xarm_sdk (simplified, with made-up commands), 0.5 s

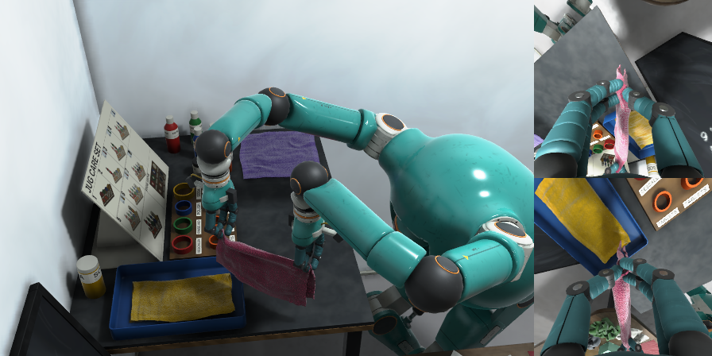R 602 -107 189, 0 1 -100, -78 -62 0, 0, tips 0 -9 145, 12 4 146, -12 7 145. L 466 66 188, 0 -1 -100, 79 62 -1, 0, tips 0 5 146, 12 -8 147, -12 -10 146. Base. Camera 852 859 1110, -28 -74 -61, -93 37 -3
right.set_servo_cartesian([601.6, -107.3, 188.7, -179.8, 0.5, -51.6])
right.set_gripper_position(0)
right.move_thumb(0.0, -8.7, 144.9)
right.move_index(11.5, 3.7, 146.4)
right.move_middle(-11.5, 6.5, 145.5)
left.set_servo_cartesian([465.7, 66.2, 187.5, -179.5, 0.3, 128.1])
left.set_gripper_position(0)
left.move_thumb(0.0, 4.8, 145.9)
left.move_index(11.5, -7.8, 147.1)
left.move_middle(-11.5, -9.8, 146.5)
base.move(0.0, 0.0, 0.0)

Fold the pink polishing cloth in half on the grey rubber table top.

right.set_servo_cartesian([600.7, -106.5, 189.5, -179.7, 0.4, -51.7])
right.move_thumb(0.0, 2.8, 138.9)
right.move_index(11.5, -4.5, 142.5)
right.move_middle(-11.5, -0.5, 142.5)
left.set_servo_cartesian([464.6, 67.4, 188.3, -179.8, 0.4, 128.1])
left.move_thumb(0.0, -8.9, 138.9)
left.move_index(11.5, 3.8, 142.0)
left.move_middle(-11.5, -0.2, 142.5)
base.move(45.5, -3.4, 5.6)
